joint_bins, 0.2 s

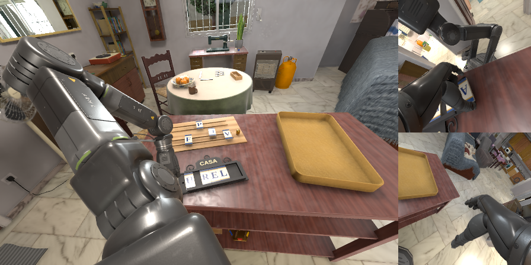R joints 120 32 -71 101 -98 104 -113, 461 -100 1187, 0 0 -100, 100 0 0, 96, tips 15 -12 123, 21 106 124, 4 106 125, -13 107 122, -28 104 102. L joints 38 126 -83 125 -42 60 42, 86 428 836, 1 -2 -100, 29 96 -2, 56, tips 15 1 124, 15 -97 125, 7 -44 65, -10 -42 58, -21 -40 52. Torso joints 241. Base. Head 62 38. Camera 75 78 1339, 32 70 -64, 88 -47 -8

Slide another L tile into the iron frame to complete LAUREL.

128 128 128 128 128 128 128 255 128 128 128 128 128 128 128 128 128 128 128 128 128 128 128 128 129 126 128 128 128 126 154 128 128 128 128 129 128 128 128 131 128 129 130 127 128 131 128 128 128 128 128 128
